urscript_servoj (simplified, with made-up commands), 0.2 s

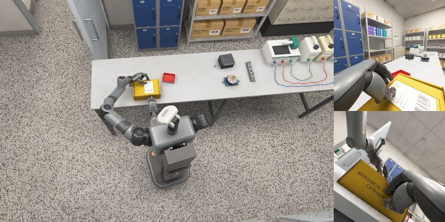R joints 13 14 -72 96 -78 -85 94, 465 42 950, 83 -15 -53, 52 -10 85, 14, tips 17 32 123, 25 62 124, 6 62 125, -13 40 67. L joints 77 55 -103 77 12 42 107, 615 33 1008, -30 -63 -72, -67 67 -32, 20, tips 18 -32 122, 25 -68 124, 6 -68 124, -13 -40 67. Torso joints 688. Base. Camera -316 195 2639, 35 -14 -93, -30 -95 3
right: servoj([0.2347, 0.2482, -1.2508, 1.6770, -1.3697, -1.4878, 1.6433])
right: rq_move(218)
right: set_thumb([0.017, 0.032, 0.123])
right: set_index([0.025, 0.062, 0.124])
right: set_middle([0.006, 0.062, 0.125])
right: set_ring([-0.013, 0.040, 0.067])
left: servoj([1.3455, 0.9630, -1.7946, 1.3396, 0.2132, 0.7284, 1.8752])
left: rq_move(202)
left: set_thumb([0.018, -0.032, 0.122])
left: set_index([0.025, -0.068, 0.124])
left: set_middle([0.006, -0.068, 0.124])
left: set_ring([-0.013, -0.040, 0.067])
set_torso([0.688])
set_base([0.000, 0.000, 0.0000])

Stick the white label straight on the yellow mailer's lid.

right: servoj([0.2355, 0.2477, -1.2495, 1.6761, -1.3677, -1.4867, 1.6428])
right: rq_move(215)
right: set_thumb([0.017, 0.031, 0.123])
right: set_middle([0.006, 0.063, 0.125])
left: servoj([1.3132, 1.0508, -1.7747, 1.4825, 0.1928, 0.6675, 1.8459])
left: rq_move(181)
left: set_thumb([0.015, -0.023, 0.124])
left: set_index([0.025, -0.068, 0.125])
left: set_middle([0.006, -0.068, 0.125])
set_base([0.000, 0.000, -0.0001])
